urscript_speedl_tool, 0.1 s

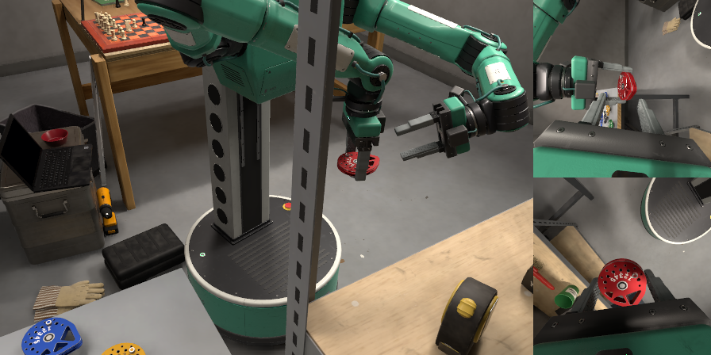R 185 541 814, 0 100 -1, -9 1 100, 75. L 282 499 826, -94 35 -5, 35 94 2, 54. Camera 666, 0 58 82, 100 0 0

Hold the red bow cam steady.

speedl(in_tool([0.000, 0.000, 0.000, 0.00, 0.00, 0.00]), a=5) # right
rq_move(103) # right
speedl(in_tool([0.000, 0.000, 0.000, 0.00, 0.00, 0.00]), a=5) # left
rq_move(131) # left
